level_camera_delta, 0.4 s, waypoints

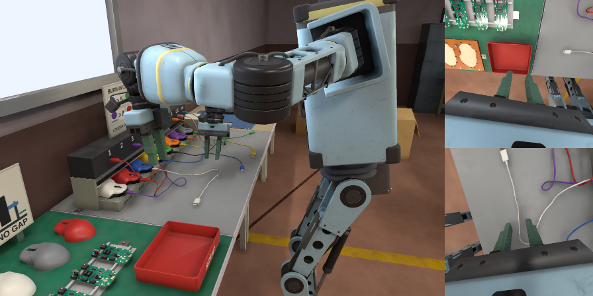R -44 435 1090, -9 94 -32, -96 0 27, 30. L -156 279 695, 13 99 -6, 41 0 91, 28. Base. Camera 526, 0 35 94, 100 1 0

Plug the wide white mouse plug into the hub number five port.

R500500500500500500500 L500500500 B500522500
